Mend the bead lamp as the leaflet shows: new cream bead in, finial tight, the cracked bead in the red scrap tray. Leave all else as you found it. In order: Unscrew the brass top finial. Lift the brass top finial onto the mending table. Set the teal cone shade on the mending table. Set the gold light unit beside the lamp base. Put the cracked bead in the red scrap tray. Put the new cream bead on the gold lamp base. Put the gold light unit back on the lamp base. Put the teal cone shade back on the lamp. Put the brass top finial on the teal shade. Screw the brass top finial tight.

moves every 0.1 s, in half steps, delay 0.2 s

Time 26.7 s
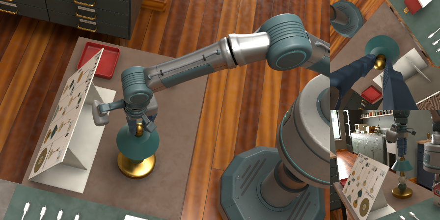C562 R505807393500600501415500448026e594708408

R518496493497382500500
R520496496497382500500
R520496499499382498500
R520496502499382498500
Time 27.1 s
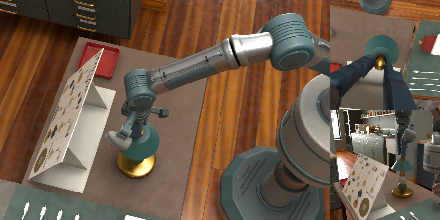C562 R508807391499600500496500400026e595706407

R520496504499382498500
R519496507499380498500
R516496510499380498500
R515496511499382498500
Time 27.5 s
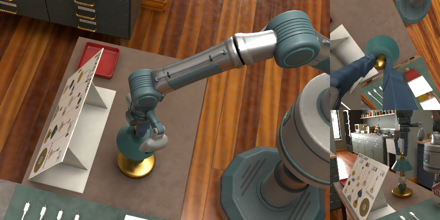C562 R510807392499600500566501425026e597704408

R512496514499382498500
R509496516500382497500
R505498515502382499500
R502498514500382500500
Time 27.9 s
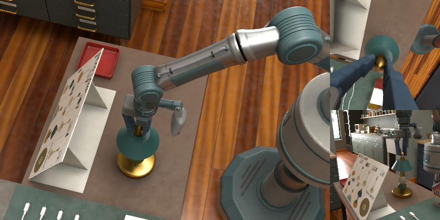C562 R511806395500600499600500503026e598703409

R499498514500382500500
R496496511500386500500
R497496508500406500500
R497494505500432500500
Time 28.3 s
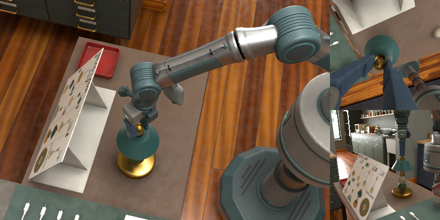C562 R510807397500600500563500578026e597704410

R500492503500464500500
R503490503
R504492502500498503500
hold
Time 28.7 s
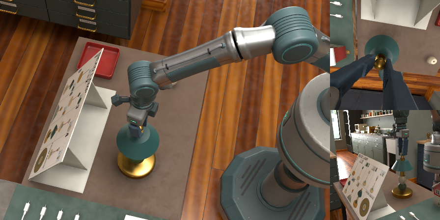C562 R509806398501600500535499594026e596705410

R503496500500500500500
hold
hold
R506472500500502500500
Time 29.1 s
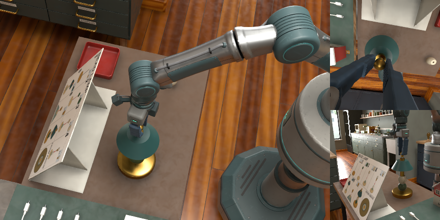C562 R509806398500600500535500594026e596704411

R507452502500510500500
R521454506500536500500
R536478511500566500500
R547504515500588500500
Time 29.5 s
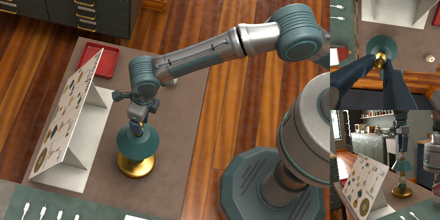C562 R511799398500600500546500589026e599701411

R554524517502602499500
R555536519502606499500
R554536517502608499500
R557536517500608500500
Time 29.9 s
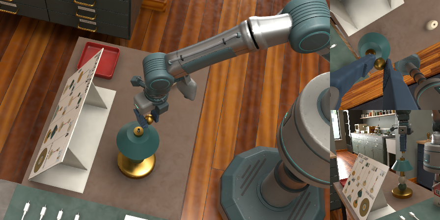C562 R521804402500600500593500537026e604695413

R557536517500610500500
R557540517502610499500
R555548519502608499500
R554562517500608500500
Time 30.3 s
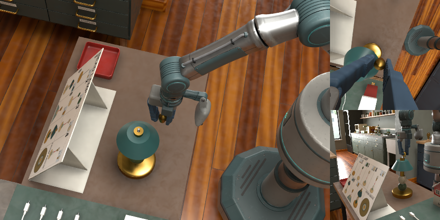C562 R533814406500600500586500450026e608691414

R554574517500606500500
R547586515500594500500
R540596513500576500500
R529602509500554500500
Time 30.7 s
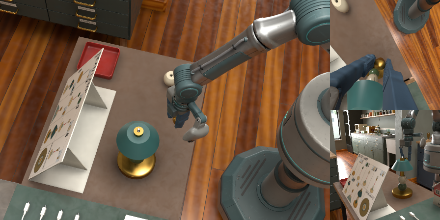C562 R542829410500600500537500407026e605693416

R519604507501534502500
R511602504501516502500
R507596502501506502500
R503576500
